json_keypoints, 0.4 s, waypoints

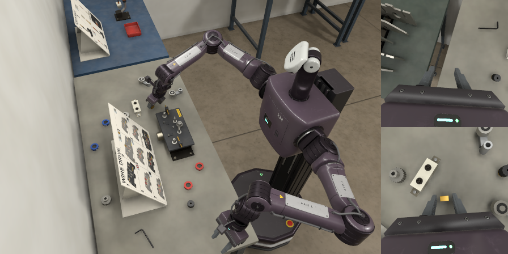R 564 -479 34, 25 -36 -90, -81 -58 0, 38. L 526 356 122, 43 8 -90, 19 -98 0, 50. Base. Camera 744 665 1224, -21 -60 -77, -94 33 0
{"right": {"points": [533.1, -436.3, 141.5, 587.2, -462.4, 33.6, 539.8, -496.2, 33.7]}, "left": {"points": [474.3, 345.9, 229.9, 533.2, 321.6, 122.3, 519.8, 390.2, 122.2]}, "base": [0.0, 0.0, 0.000]}

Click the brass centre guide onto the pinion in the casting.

{"right": {"points": [531.9, -435.4, 132.4, 570.7, -472.2, 24.5, 554.3, -484.0, 24.5]}, "left": {"points": [474.1, 346.0, 229.9, 533.0, 321.7, 122.4, 519.6, 390.3, 122.2]}, "base": [0.1, -0.1, 0.000]}
